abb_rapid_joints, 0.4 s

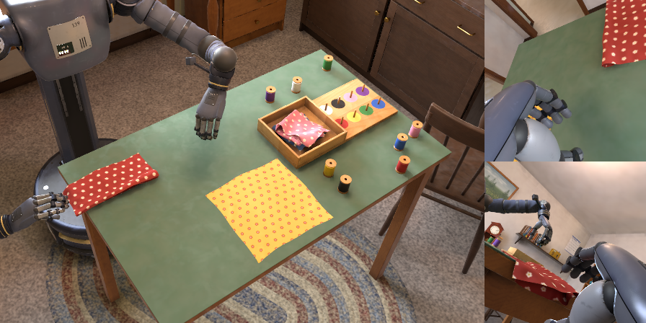R joints 19 41 -17 62 145 -85 -101, 507 -266 -4, 20 87 -46, 14 44 89, 66, tips 15 6 124, 21 87 125, 4 87 125, -13 88 122, -28 90 109. L joints 54 36 -29 91 73 -93 -23, 577 205 125, -3 3 -100, -53 85 4, 41, tips 15 -19 124, 21 -75 126, 4 -75 125, -13 -75 122, -28 -77 109. Torso joints 640. Base. Camera 1554 -437 1310, -51 42 -75, 59 81 4
T_ROB_R: MoveAbsJ [19.2,40.7,-16.7,62.4,145.5,-84.6,-101.3], vmax, fine, tool0;
T_ROB_R: g_MoveTo 66.0;
T_ROB_R: Set_thumb [15.1,6.1,124.4];
T_ROB_R: Set_index [20.9,87.1,125.4];
T_ROB_R: Set_middle [3.8,87.3,125.0];
T_ROB_R: Set_ring [-12.6,87.7,121.6];
T_ROB_R: Set_little [-27.8,89.6,108.8];
T_ROB_L: MoveAbsJ [54.4,35.8,-28.7,91.4,72.6,-92.8,-23.4], vmax, fine, tool0;
T_ROB_L: g_MoveTo 41.1;
T_ROB_L: Set_thumb [15.0,-18.7,124.4];
T_ROB_L: Set_index [20.8,-74.8,125.7];
T_ROB_L: Set_middle [3.7,-74.8,125.1];
T_ROB_L: Set_ring [-12.6,-75.3,121.9];
T_ROB_L: Set_little [-27.9,-76.6,109.4];
Set_torso [640.1];
Set_base [0.0,0.0,0.0];

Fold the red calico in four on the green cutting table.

T_ROB_R: MoveAbsJ [26.6,32.8,-15.7,47.6,142.0,-99.2,-104.7], vmax, fine, tool0;
T_ROB_R: g_MoveTo 66.2;
T_ROB_R: Set_thumb [15.2,6.2,124.4];
T_ROB_R: Set_index [20.9,87.3,125.3];
T_ROB_R: Set_middle [3.8,87.5,125.0];
T_ROB_R: Set_ring [-12.5,87.5,121.6];
T_ROB_R: Set_little [-27.8,90.4,108.7];
T_ROB_L: g_MoveTo 41.4;
T_ROB_L: Set_thumb [15.1,-18.5,124.5];
T_ROB_L: Set_index [20.8,-74.8,125.6];
T_ROB_L: Set_middle [3.8,-74.9,125.0];
T_ROB_L: Set_ring [-12.6,-74.6,121.8];
T_ROB_L: Set_little [-27.9,-76.0,109.4];
Set_base [0.1,0.0,0.0];
